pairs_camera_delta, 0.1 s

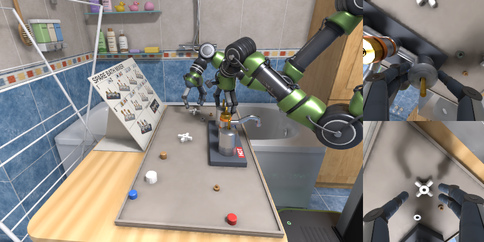R 60 -83 977, 2 91 42, 81 -26 52, 60, tips 0 -39 146, 12 38 146, -12 37 146. L 162 -42 795, 2 91 42, -36 -39 85, 52, tips 0 35 145, 12 -34 147, -12 -34 147. Base. Camera 406, -3 -90 -43

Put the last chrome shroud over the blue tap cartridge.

R: position x=+0 y=+0 z=+0 thumb thumb_x=+0 thumb_y=+0 thumb_z=+0 index index_x=+0 index_y=+0 index_z=+0 middle middle_x=+0 middle_y=+0 middle_z=+0 | L: position x=-7 y=-26 z=-16 rotation rx=+0.0 ry=+0.0 rz=+0.0 grip=+11 thumb thumb_x=+0 thumb_y=+6 thumb_z=+0 index index_x=+0 index_y=-6 index_z=+0 middle middle_x=+0 middle_y=-6 middle_z=+0
